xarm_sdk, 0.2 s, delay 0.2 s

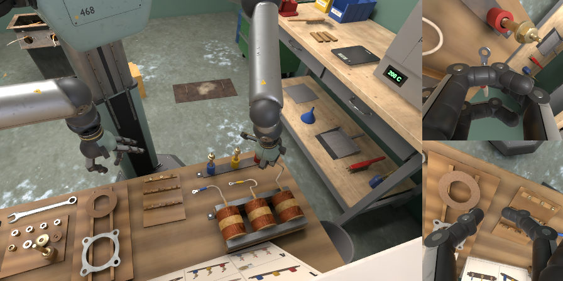R 282 -201 157, 0 0 -100, 3 100 0, 22, tips 0 -20 145, 23 102 129, 0 19 146, -23 102 129. L 597 232 114, 1 38 -93, -20 91 37, 2, tips 0 0 133, 23 22 97, 0 -20 134, -23 22 98. Base. Camera 778 -255 762, -45 46 -77, 69 72 3
right.set_servo_cartesian([282.0, -201.3, 156.7, -179.9, 0.0, 178.4])
right.set_gripper_position(148)
right.move_thumb(0.0, -20.4, 145.3)
right.move_index(23.0, 102.5, 128.9)
right.move_middle(0.0, 19.2, 146.1)
right.move_ring(-23.0, 102.4, 129.3)
left.set_servo_cartesian([596.9, 231.9, 113.6, 158.3, 4.8, -169.8])
left.set_gripper_position(14)
left.move_thumb(0.0, -0.4, 132.6)
left.move_index(23.0, 21.7, 97.3)
left.move_middle(0.0, -20.2, 133.9)
left.move_ring(-23.0, 21.7, 97.6)
base.move(0.0, 0.0, 0.0)

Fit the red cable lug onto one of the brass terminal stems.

right.set_servo_cartesian([282.0, -201.7, 156.6, -179.9, 0.0, 178.4])
right.move_middle(0.0, 19.1, 146.2)
right.move_ring(-23.0, 102.6, 128.8)
left.set_servo_cartesian([585.7, 242.4, 134.0, 163.2, 1.7, -184.5])
left.set_gripper_position(0)
left.move_thumb(0.0, -14.5, 119.3)
left.move_index(23.0, 21.6, 98.0)
left.move_middle(0.0, -0.7, 124.8)
left.move_ring(-23.0, 21.7, 98.3)
base.move(0.1, -0.1, 0.0)
